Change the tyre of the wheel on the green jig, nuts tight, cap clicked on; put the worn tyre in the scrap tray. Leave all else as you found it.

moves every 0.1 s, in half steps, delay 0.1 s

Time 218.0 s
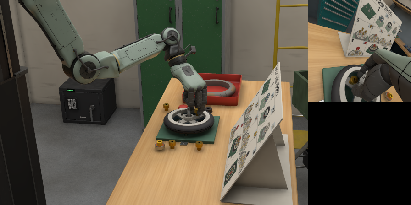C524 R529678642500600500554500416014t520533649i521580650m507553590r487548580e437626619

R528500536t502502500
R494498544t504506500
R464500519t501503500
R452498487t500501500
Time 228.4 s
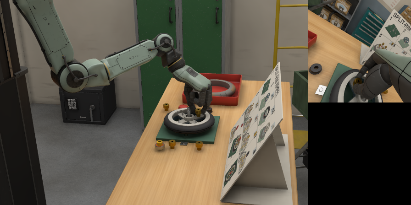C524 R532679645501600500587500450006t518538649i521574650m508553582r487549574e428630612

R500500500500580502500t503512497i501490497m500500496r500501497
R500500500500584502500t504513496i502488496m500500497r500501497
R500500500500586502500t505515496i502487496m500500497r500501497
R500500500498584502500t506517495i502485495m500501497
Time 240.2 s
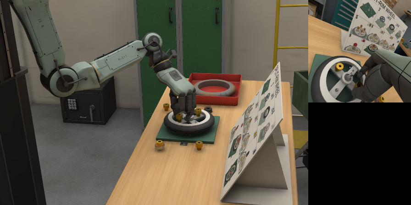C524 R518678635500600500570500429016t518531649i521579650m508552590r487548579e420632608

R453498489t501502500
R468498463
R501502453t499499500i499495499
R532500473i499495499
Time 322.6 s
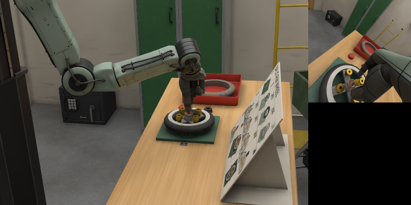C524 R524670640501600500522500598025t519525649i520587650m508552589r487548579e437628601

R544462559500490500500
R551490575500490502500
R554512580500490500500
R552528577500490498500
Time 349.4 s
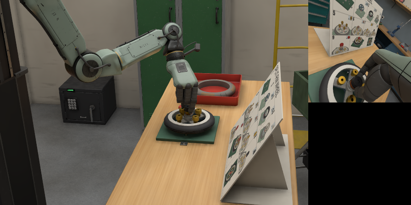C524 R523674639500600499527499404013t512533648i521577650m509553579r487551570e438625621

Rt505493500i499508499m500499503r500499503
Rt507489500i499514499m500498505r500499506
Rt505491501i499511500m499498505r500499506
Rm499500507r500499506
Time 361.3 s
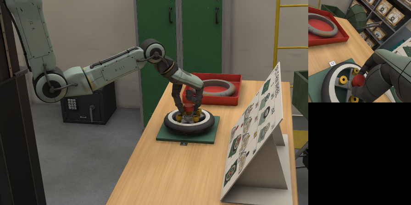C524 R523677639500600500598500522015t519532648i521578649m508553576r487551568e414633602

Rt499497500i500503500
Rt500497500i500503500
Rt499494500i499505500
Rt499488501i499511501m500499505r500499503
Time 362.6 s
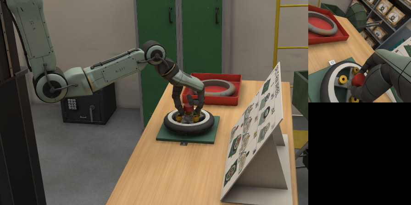C524 R524677639500600500598500522021t522530648i520586649m508553587r487548579e414633601

R496482499t495480500i500505500
R496478497t497492500i501489500
R498484498500500500500t501510500i501486500
Rt502514500i500489500
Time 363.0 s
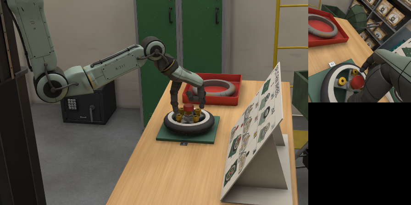C524 R523673639500600500597500523049t517508649i519600650m508553589r487548579e414633602

Rt502512500i500495500
R502500502t501506499
hold
hold
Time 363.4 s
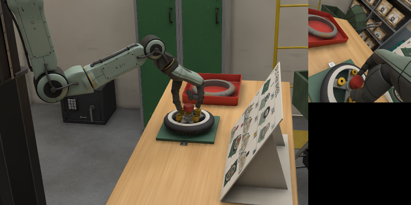C524 R523673639500600500597500522029t519523649i519589650m508553589r487548579e415633602

R498498500
hold
hold
Rt500498500i500499500
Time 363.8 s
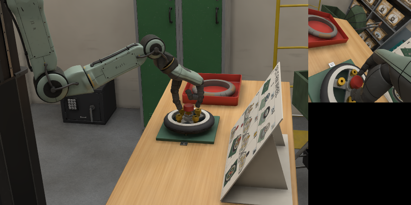C524 R523672639500600500597500522028t519524648i519589650m508553589r487548579e415633602

Rt500502500i500496500
Rt500503500i500495500
Rt500504500i500495500
Rt500504500i500495500
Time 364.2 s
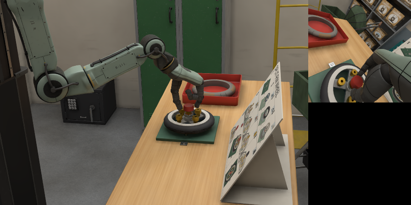C524 R523672639500600500597500522025t519525648i520586650m508553589r487548579e415633602

Rt500504500i501494500
Ri501494500
Rt500503500i500499500
R500500500t500501500i500497499
Rt500504499i500493498m500500498r500500498
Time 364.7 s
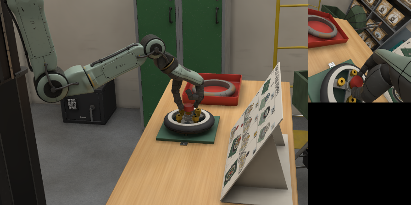C524 R523672639500600500597500522019t519529649i520581650m508553589r487548579e415633602

Rm500500496r500500496
R500496500t500504499i501493499
R500490500i501494499m500500496r500500496
R498490500m500500496r500500497
R498492500m500500496r500501497
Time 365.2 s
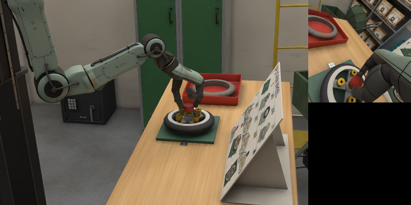C524 R523671639500600500597500522018t519529648i520580650m508553584r487548575e415633602

Rt501504500m500500497r500501498
Rm500500498r500501498
Rt500502500
Rt500501500i500498500
Rt500500499i500501500m500500501r500500501
Rt500499500
Rt500498500
Ri500501500
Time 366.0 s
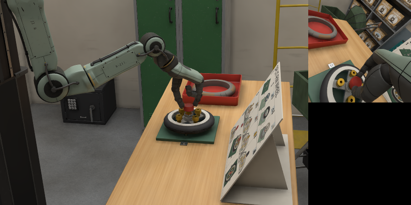C524 R523671639500600500597500522017t520531648i520581650m508553581r487550572e415633602

Rt500498500i500501500
Rt500494500i499506500m500500501r500499501
Rt500492500i499511499m500499504r500499504
Ri499509500m500498504r500499505
Ri500505500m499500506r500500505
Ri500500501
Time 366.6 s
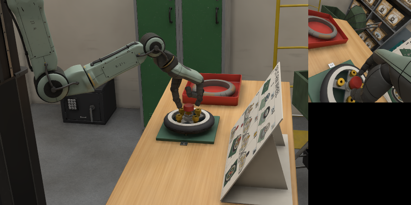C524 R523671639500600500597500522029t519523648i519590650m508552585r487548576e415633602

Ri500499500r500500502
R500486500m500500502
R500462500m500500501r500500501
R484444497
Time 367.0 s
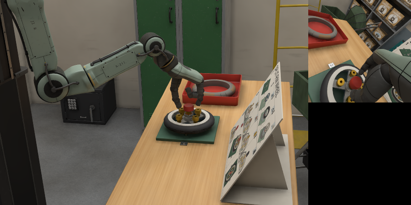C524 R523670639500600500597500522031t519522648i520591650m508552589r487548579e415633602

R459434490
R438436486
R422442483
R424454483
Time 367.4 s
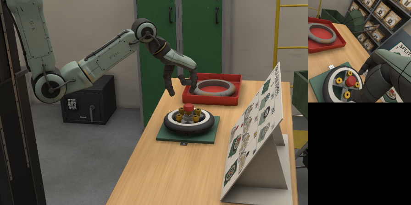C524 R515656637500600500597500522031t519522648i520591650m508552589r487549580e411633601

R436464486
R459478490
R483494495
hold
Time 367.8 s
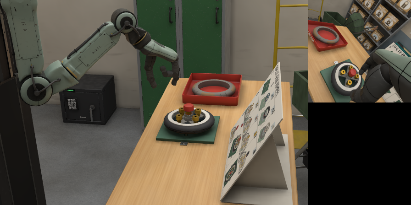C524 R502648634501600500597499522031t519522648i520591650m508552589r487549580e402633598

hold
R500500500
hold
hold
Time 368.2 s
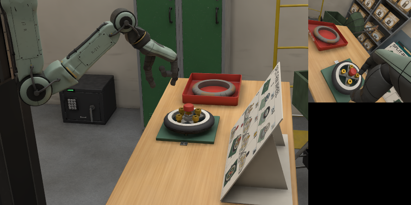C524 R501648634500600500597500522031t519522648i520591650m508552589r487549580e402633598

hold
hold
hold
hold
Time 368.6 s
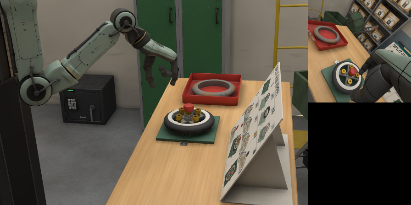C524 R501648634500600500597500522031t519522648i520591650m508552589r487549580e402633598

hold
hold
hold
hold
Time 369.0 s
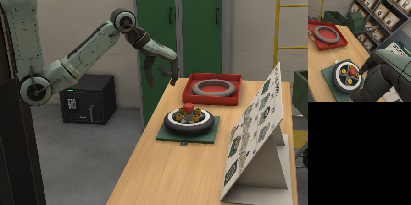C524 R501648634500600500597500522031t519522648i520591650m508552589r487549580e402633598

done
